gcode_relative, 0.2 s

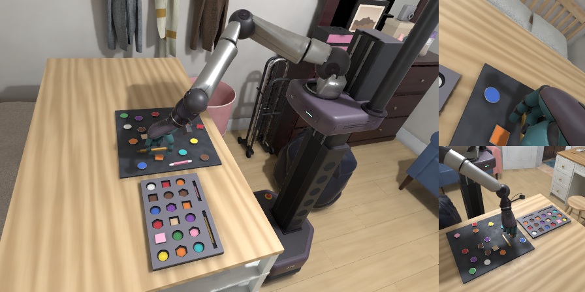R 668 -6 943, 0 0 -100, 97 -23 0, 27, tips 15 17 124, 15 76 125, 6 43 74, -10 40 66, -21 39 60. Base. Camera 787 699 1591, -34 -69 -64, -93 33 14

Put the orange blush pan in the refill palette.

G91 G1 X0.6 Y1.5 Z-0.8 A0.0 B0.0 C0.0 S27.5
